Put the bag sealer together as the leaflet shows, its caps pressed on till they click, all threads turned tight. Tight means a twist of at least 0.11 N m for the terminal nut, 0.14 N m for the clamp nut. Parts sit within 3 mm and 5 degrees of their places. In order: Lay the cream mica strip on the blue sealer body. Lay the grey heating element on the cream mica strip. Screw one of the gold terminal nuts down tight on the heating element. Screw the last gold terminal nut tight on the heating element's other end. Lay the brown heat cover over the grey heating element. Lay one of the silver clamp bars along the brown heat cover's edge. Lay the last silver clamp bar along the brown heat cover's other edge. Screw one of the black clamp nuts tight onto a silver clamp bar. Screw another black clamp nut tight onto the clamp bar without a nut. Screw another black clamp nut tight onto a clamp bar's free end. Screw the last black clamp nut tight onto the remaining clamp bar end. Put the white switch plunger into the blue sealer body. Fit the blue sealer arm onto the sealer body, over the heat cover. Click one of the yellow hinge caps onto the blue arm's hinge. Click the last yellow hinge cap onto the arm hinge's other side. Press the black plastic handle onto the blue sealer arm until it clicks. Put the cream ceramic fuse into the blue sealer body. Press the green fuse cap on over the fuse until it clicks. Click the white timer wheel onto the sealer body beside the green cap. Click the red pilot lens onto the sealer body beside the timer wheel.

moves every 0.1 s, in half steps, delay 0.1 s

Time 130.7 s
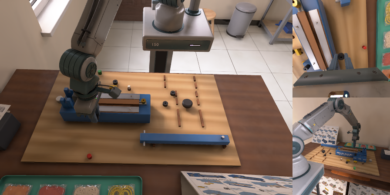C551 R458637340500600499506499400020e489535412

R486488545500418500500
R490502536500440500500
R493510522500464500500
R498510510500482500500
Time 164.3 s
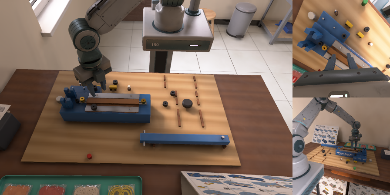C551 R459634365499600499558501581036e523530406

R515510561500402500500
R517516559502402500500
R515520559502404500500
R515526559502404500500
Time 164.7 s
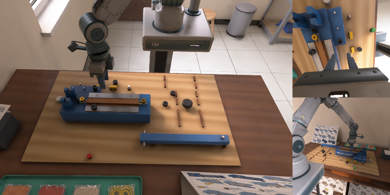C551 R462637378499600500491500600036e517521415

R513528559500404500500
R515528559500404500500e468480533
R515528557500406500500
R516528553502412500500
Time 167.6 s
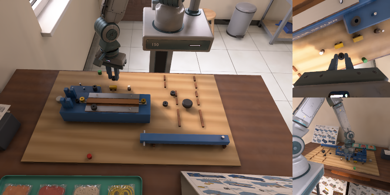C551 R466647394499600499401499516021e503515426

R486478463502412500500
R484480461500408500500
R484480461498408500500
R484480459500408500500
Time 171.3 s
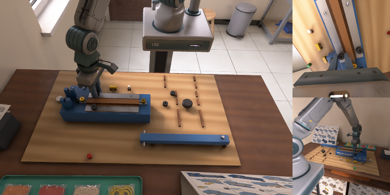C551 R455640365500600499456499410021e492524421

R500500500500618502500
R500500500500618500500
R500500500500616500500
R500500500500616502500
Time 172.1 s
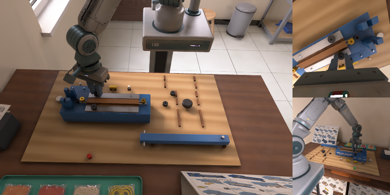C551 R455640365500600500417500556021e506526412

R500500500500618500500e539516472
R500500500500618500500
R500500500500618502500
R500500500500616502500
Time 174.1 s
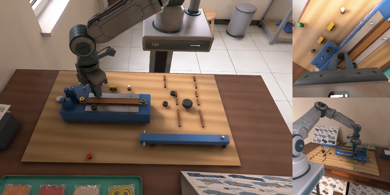C551 R455640365499600500575500433021e529545395

R500500502500408500500
R500500502500394500500
R500500500500388500500e477472519
R500498500500386500500
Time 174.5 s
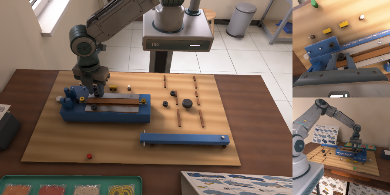C551 R455640365499600500600501496031e525539398

R500498500500386500500
R500500500500386500500
R500500500500386500500e473478519
R500500500500386500500
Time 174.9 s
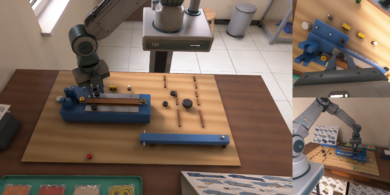C551 R455640365499600500570501571031e519533403

R500500502500386500500
R500500502500386500500
R500498500502386500500
R500498500502386500500
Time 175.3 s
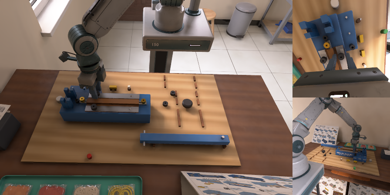C551 R455640365499600499495501600031e512529408

R500500500500388500500
R498500500500388498500
R500500500500386498500
R500500500500386500500e473492519
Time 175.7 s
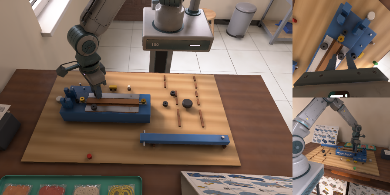C551 R455640365500600499423500564031e504526413

R500500500500386500500
R502498500500386500500
R500500500500386500500
R500500500500388500500
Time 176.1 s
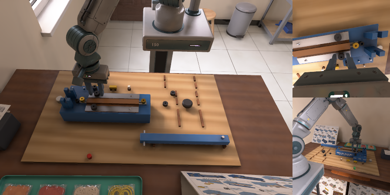C551 R455640365500600499401500486031e498525417

R500500500500388500500
R500498500500386500500
R500500500500386500500
R500500500500390500500
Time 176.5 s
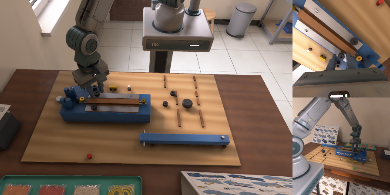C551 R455640365500600500443499418031e491524422

R500500500500408500500
R500500500500434500480
R500500500500486500500
R500500500500538500500
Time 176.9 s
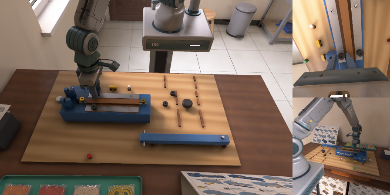C551 R455640365499600500498500400021e487524424

R500500500500580500500
R500500500500604500500
R500500500500612500500e537500476
R500500500500614500500
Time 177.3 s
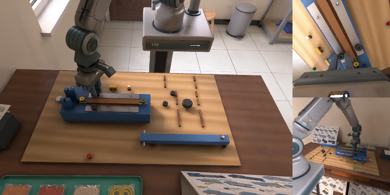C551 R455640365500600500442500419021e493524420

R500500500500614500500
R500500500500614500500
R500500500500614502500
R500500500500614500500
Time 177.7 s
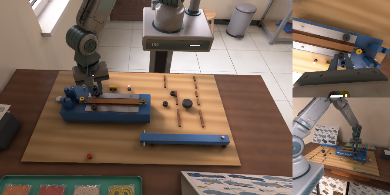C551 R455640365500600499401500488021e500525416

R500500500500612500500
R500500500500612500500
R500500500500614500500
R500500500500614500500e539516474
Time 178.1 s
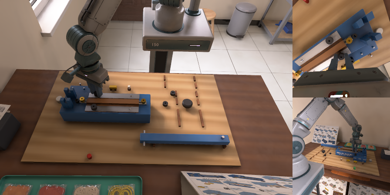C551 R455640365500600499424500565021e506527412

R500500500500614500500
R500500500500614500500
R500500500500614500500
R500500500500614500500
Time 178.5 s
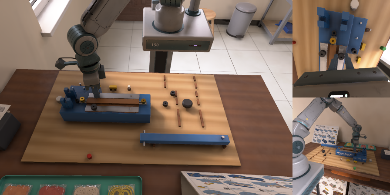C551 R455640365500600499497501600021e514530406

R500500500500614500500
R500500500500614500500
R500500500502614500500
R500500500502614500500
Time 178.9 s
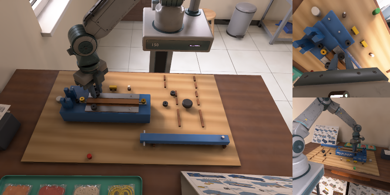C551 R455640365500600499572501570021e520535402

R500500500500614500500e533530474
R500500500500614500500
R500500500500612500500
R500500500500610500500
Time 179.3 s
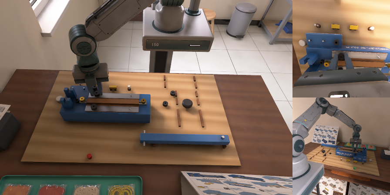C551 R455640365500600499600500494021e526541397

R500500500500600500500
R500500500500582500500
R500500500500550500500
hold
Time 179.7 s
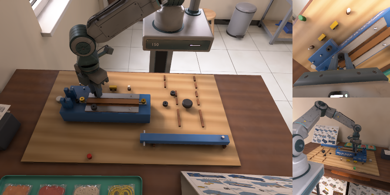C551 R455640365500600499575500434021e529545395

hold
hold
R500500500500468500510e498498502
R500500500500432500509
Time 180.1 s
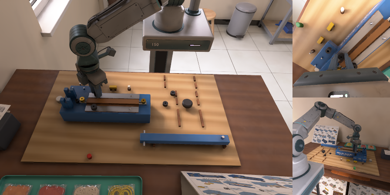C551 R455640365500600499574500433021e529545395

R500500500500406500500
R500498502500394500500
R500500502500388500500
R500500500500386500500
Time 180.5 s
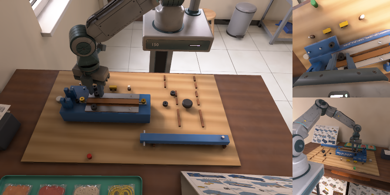C551 R455640365500600500600500496030e525539398

R500500500500386500500
R500498500500386500500e477476519
R500500500500386500500
R500500500500386500500
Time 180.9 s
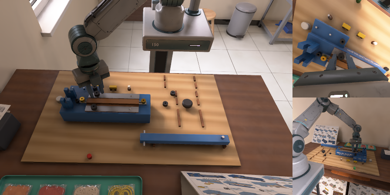C551 R455640365500600500570501571030e519534403

R500500500500386500500
R500498500500386500500
R500500500500388500500
R500500500500388500500
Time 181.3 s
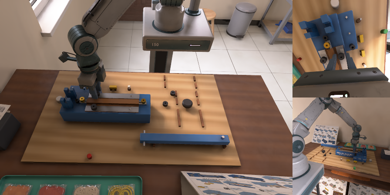C551 R455640365499600499495501600030e512529408

R500500502500386500500
R500500500500386500500
R500498500500386500500
R500500500500386500500e473492519
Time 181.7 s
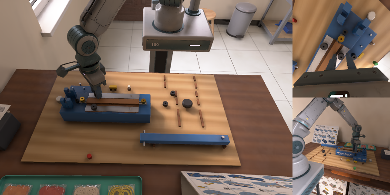C551 R455640365499600499423500564030e505526413

R500500502502386500500
R500500500502386500500
R500498500500388500500
R500500500500388500500
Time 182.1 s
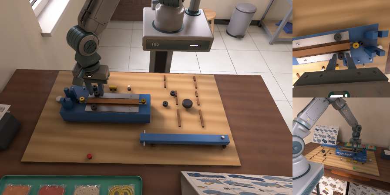C551 R455640365499600500401499486030e499525417

R500500500500386500500
R500500498500386500500
R500500500500386500500
R500500500500390500500
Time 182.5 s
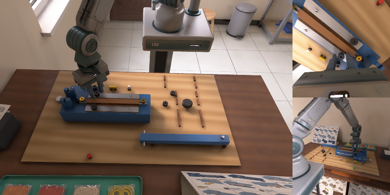C551 R455640365499600500443499418030e491524421

R500500500500408500500
R500500500500434500481
R500500500500486500500
R502500500500538498500
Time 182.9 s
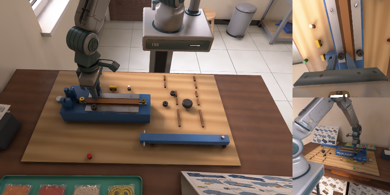C551 R455640365499600499498499400021e487524424

R500500500500580500500
R500500500500604500500e535498478
R500500500500614500500
R500500500500614500500
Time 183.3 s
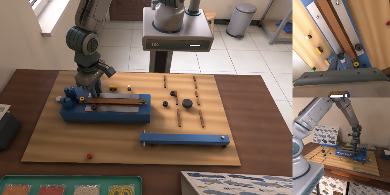C551 R455640365500600500442499419021e493524420

R500500500500612500500
R500500500500614500500
R500500500500614500500
R500500500500614500500
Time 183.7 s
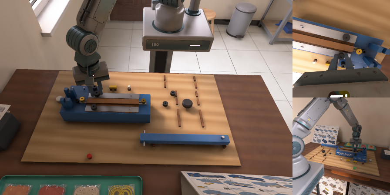C551 R455640365500600499401500488021e500525416

R500500500500614500500
R500500500500614500500e539512474
R500500500500614500500
R500500500500614500500
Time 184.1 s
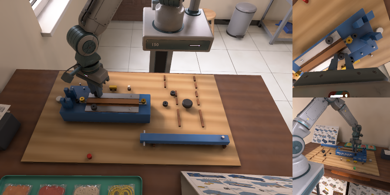C551 R455640365500600499424500565021e507527411

R498500500500614500500
R498500500500612500500
R498500500500612500500
R498500500500614500500
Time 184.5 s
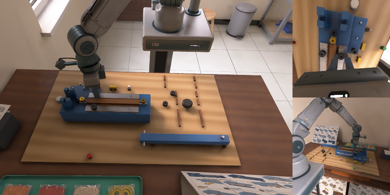C551 R455640365500600499496501600021e514531406

R498500500500614502500
R498500502502614502500
R500500502500614500500e535528474
R500500502500614500500
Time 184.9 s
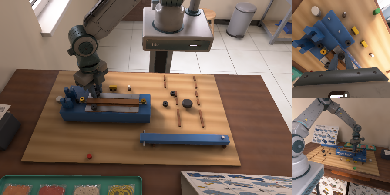C551 R455640365500600499571501570021e521535401

R500500502500614500500
R500500502502614500500
R500500502502614500500
R500500502502612500500
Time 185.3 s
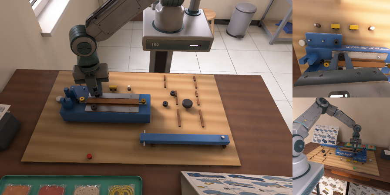C551 R455640365500600499600500494021e526541397

R500500502500600500500
R500500502500582500500
R500500502500548500500e512518491
R500500502500518500500
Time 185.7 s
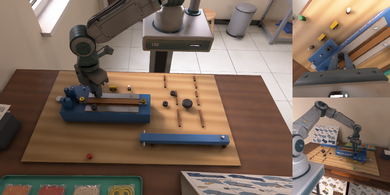C551 R455640365500600499575500434021e530546394

hold
hold
R500500502500466500510
R500500502500432500509
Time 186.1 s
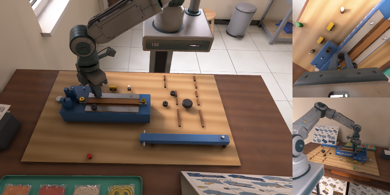C551 R455640365499600499574500433021e529545395

R500500502502406500500
R502498498500392500500
R500498498500386500500
R500498500500386500500e477474517
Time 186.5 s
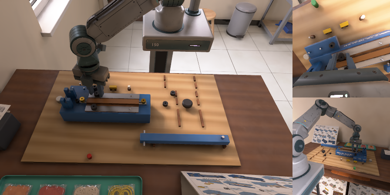C551 R455640365500600499600500497030e524539398

R500500500500386500500
R502502500500384500500
R500500502500384500500
R500498502500386500500
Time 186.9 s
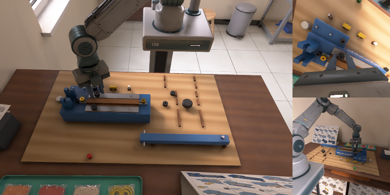C551 R455640365499600499569501572030e519534403

R500498500500386500500
R498500500500386500500
R500500500500384500500
R500500500500384500500e473486519
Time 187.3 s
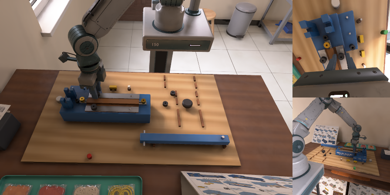C551 R455640365499600499493501600030e512529408

R500498500500386500500
R500500500502386500500
R500500500502386500500
R500500500500386500500
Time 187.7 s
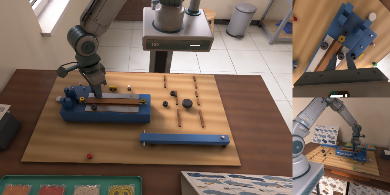C551 R455640365499600500421500561030e505527412

R500500500500386500500
R500500500500384500500
R500498500500384500500
R500500500500390500500
